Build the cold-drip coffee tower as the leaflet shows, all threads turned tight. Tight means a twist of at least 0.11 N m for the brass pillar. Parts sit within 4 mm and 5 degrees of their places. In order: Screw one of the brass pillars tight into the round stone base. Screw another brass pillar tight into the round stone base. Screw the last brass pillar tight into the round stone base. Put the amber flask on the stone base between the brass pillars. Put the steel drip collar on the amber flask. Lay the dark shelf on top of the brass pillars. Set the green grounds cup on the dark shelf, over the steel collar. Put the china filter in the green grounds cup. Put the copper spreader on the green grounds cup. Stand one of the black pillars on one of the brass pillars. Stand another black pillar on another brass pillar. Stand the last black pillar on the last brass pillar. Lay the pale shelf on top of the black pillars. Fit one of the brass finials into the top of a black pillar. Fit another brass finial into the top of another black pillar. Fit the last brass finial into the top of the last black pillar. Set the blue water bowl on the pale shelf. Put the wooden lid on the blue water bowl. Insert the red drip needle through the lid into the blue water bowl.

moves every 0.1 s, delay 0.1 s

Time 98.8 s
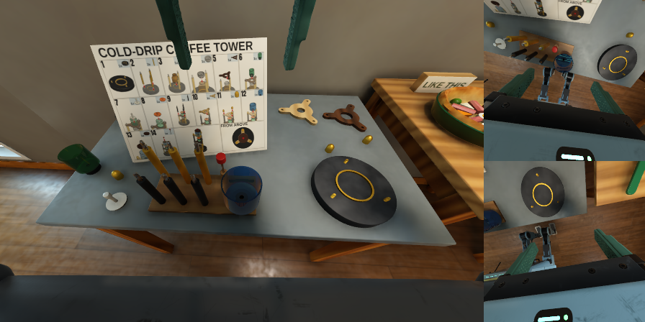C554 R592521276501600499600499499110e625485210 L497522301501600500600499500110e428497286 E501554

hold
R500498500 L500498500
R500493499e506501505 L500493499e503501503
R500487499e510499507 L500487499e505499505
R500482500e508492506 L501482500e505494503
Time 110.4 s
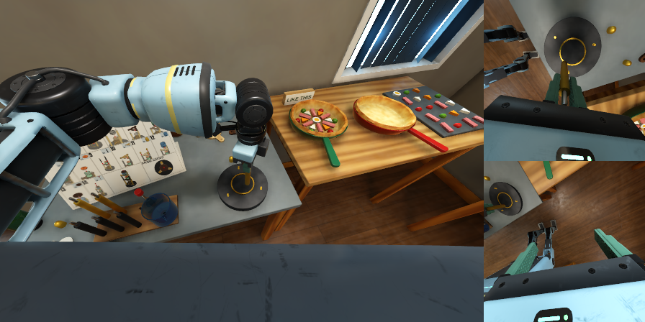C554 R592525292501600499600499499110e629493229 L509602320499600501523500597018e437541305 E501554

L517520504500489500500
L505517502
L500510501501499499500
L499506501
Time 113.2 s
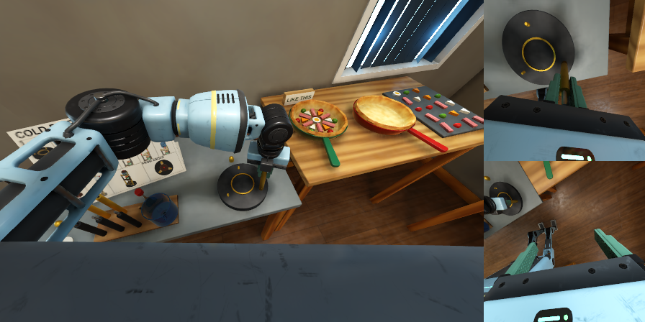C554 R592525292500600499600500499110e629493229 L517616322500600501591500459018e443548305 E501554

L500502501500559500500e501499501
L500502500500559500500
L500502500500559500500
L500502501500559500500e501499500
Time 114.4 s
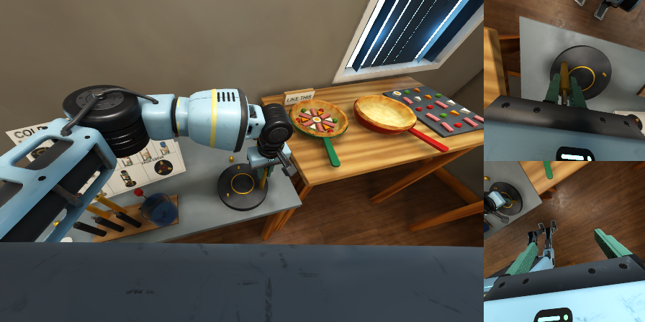C554 R592524292500600499600500499110e629493229 L517616321500600500400500506018e443546304 E501554

L500502500500560500500e501499500
L500502500500560500500
L500502500500559500500
L500502500500554500500e500500500
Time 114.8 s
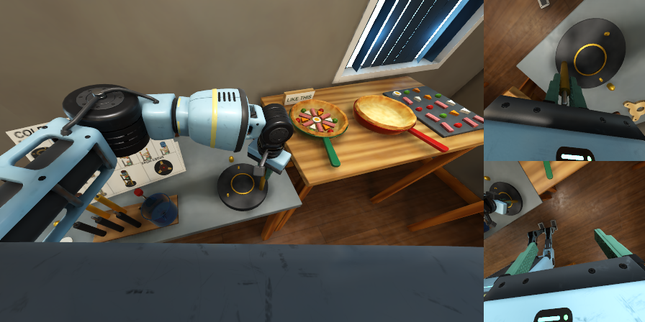C554 R592524292500600499600500499110e629493229 L517616321500600500442500581018e443546304 E501554

L500502500500534500500
L500502500500512500500
hold
L500502500500500500500
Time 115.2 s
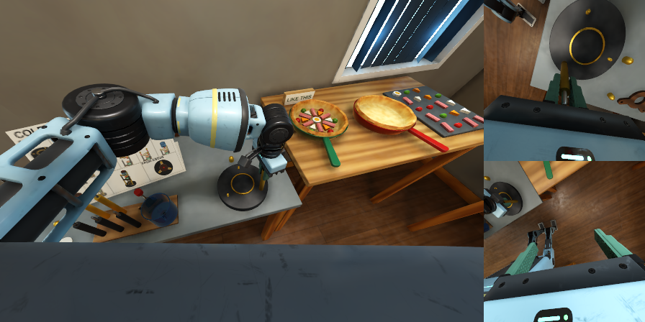C554 R592524292500600499600500499110e629493229 L517616321500600500459500591018e443546304 E501554

L500502500500500500511
hold
hold
hold
L500500500500496500500
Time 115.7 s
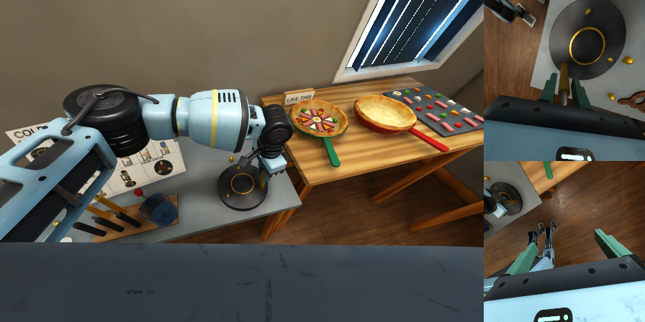C554 R592524292500600499600500499110e629493229 L516616321500600500460500591029e443546304 E501554

L500500500500475500500
L500500500500453500500e500499500
L500500500500443500500
L501499500501441500500
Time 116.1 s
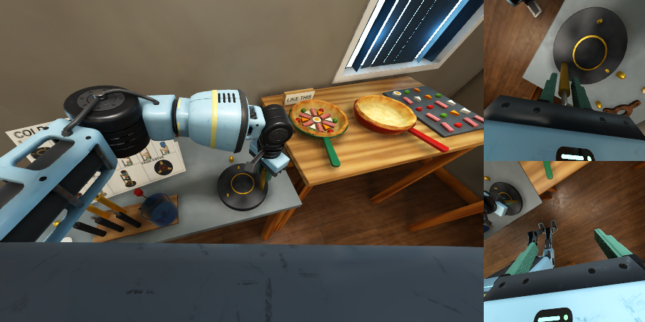C554 R592524292500600499600500499110e629493229 L516617321500600500422500563029e443546304 E501554

L500500500500441500500e500500500
L500500500500442500500
L500499501500441500500
L500500500500441500500e500500500
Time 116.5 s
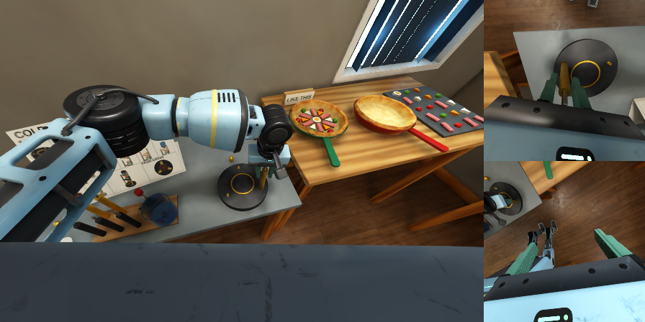C554 R592524292500600499600500499110e629493229 L517616321500600500405500468029e443547304 E501554

L500500500500441500500
L500500500500441500500
L500500500500441500500e500499500
L500500500500442500500
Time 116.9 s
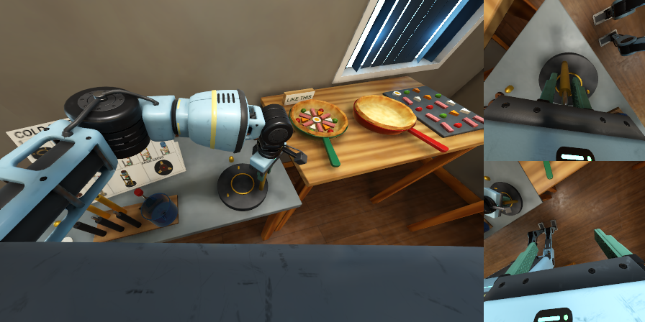C554 R592524292500600499600500499110e629493229 L517616321500600500455501411029e443547304 E501554

L500500500500441500500
L500501500500441500500e500500500
L500500500500441500500
L500499499500441500500
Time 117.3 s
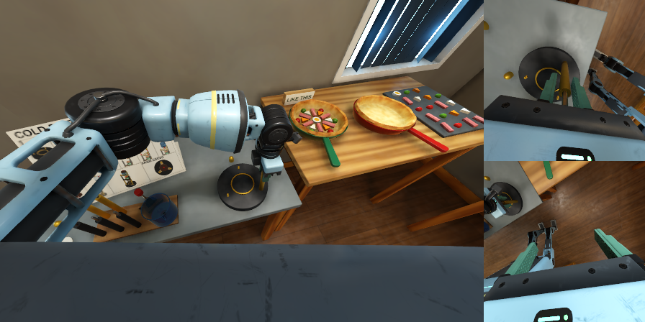C554 R592524292500600499600500499110e629493229 L517616321500600501550501413029e443547304 E501554

L500500500500441500500e500500500
L500500500500441500500
L500500500500441500500
L500500500500441500500e500501500
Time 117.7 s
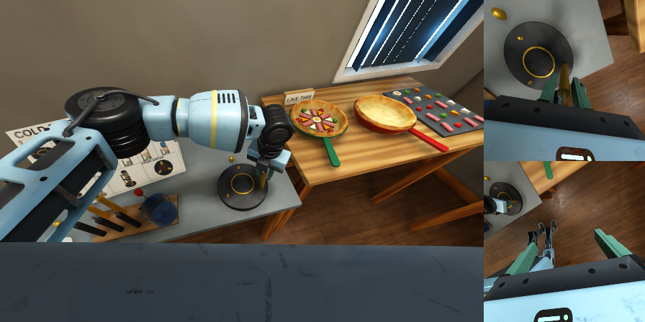C554 R592524292500600499600500499110e629493229 L517616321500600501599500485029e443548304 E501554

L500500500500441500500
L500500500500441500500e500500500
L500501500500441500500
L500500500500441500500
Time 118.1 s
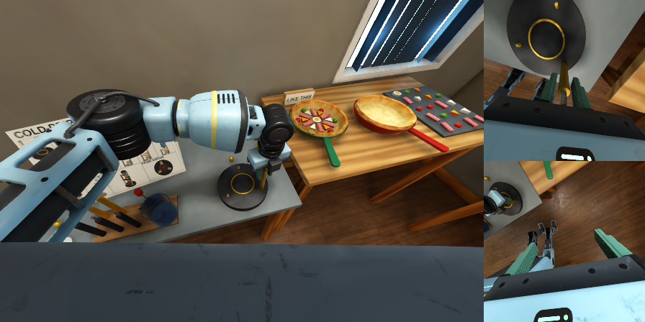C554 R592524292500600499600500499110e629493229 L517616321500600500581500559029e443548304 E501554

L500500500500441500500e499501500
L500500500500445500486
L500500500501466500500
L500500500500488500500
